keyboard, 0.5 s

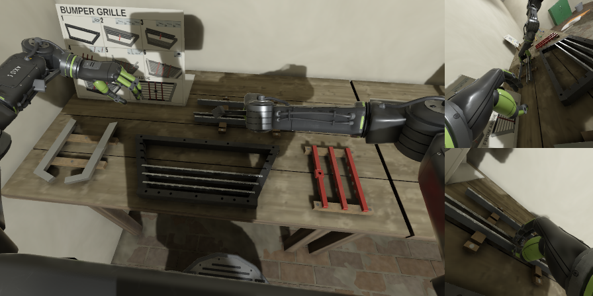R 88 509 480, 3 97 24, 9 -24 97, 9, tips 15 34 124, 23 57 124, 6 58 124, -10 40 66, -22 39 59. L -280 428 486, 42 91 2, -90 42 -6, 39, tips 15 -20 124, 24 -74 125, 7 -74 125, -10 -40 66, -22 -39 59. Base. Head 6 55. Camera 547, 0 82 57, 100 0 0

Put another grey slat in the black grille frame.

R> f1 w1 x9 thumb 1 6 -2 index 0 -4 -1 middle 0 -4 -1 ring 0 0 -1 little 1 1 -1 L> f1 w1
